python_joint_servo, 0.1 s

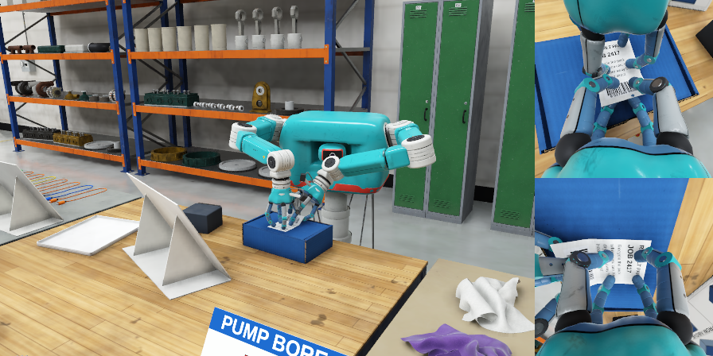R joints 96 21 -84 61 99 -82 116, 542 -34 892, 0 1 -100, 51 -86 -1, 42, tips 0 -28 123, 27 0 123, 0 27 123, -28 0 123. L joints 88 39 -88 116 -144 55 43, 479 -11 902, 58 -47 -67, 6 -79 61, 24, tips 0 18 123, 17 0 123, 0 -20 123, -16 0 121. Torso joints 386. Base. Camera 1910 522 1454, -88 -39 -26, -40 92 -2
right.servo_j([1.668, 0.375, -1.469, 1.057, 1.735, -1.431, 2.026])
right.gripper.move(0.042)
right.move_thumb(0.000, -0.028, 0.123)
right.move_index(0.027, 0.000, 0.123)
right.move_middle(0.000, 0.027, 0.123)
right.move_ring(-0.028, 0.000, 0.123)
left.servo_j([1.535, 0.688, -1.543, 2.030, -2.517, 0.955, 0.752])
left.gripper.move(0.024)
left.move_thumb(0.000, 0.018, 0.123)
left.move_index(0.017, 0.000, 0.123)
left.move_middle(0.000, -0.020, 0.123)
left.move_ring(-0.016, 0.000, 0.121)
torso.move(0.386)
base.move(0.000, 0.000, 0.000)

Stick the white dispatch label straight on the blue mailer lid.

right.servo_j([1.649, 0.366, -1.472, 1.045, 1.740, -1.423, 2.013])
right.gripper.move(0.045)
right.move_thumb(0.000, -0.029, 0.123)
right.move_index(0.029, 0.000, 0.125)
right.move_middle(0.000, 0.030, 0.125)
left.servo_j([1.534, 0.693, -1.537, 2.060, -2.522, 0.968, 0.762])
left.gripper.move(0.025)
left.move_index(0.019, 0.000, 0.123)
left.move_middle(0.000, -0.019, 0.123)
left.move_ring(-0.027, 0.000, 0.123)
base.move(0.000, 0.000, -0.001)
